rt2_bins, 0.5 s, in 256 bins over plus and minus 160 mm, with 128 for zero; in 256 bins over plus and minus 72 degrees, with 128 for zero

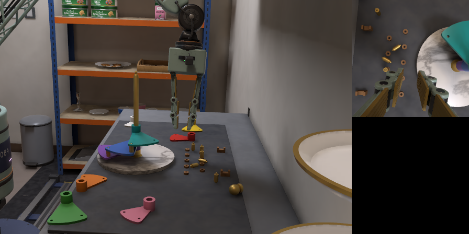R 839 -170 916, -4 -19 -98, -100 8 2, 32. Base. Camera 853 -1413 1293, -3 96 -28, 100 4 3

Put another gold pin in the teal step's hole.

0 173 122 95 143 127 125 209 128 128 128
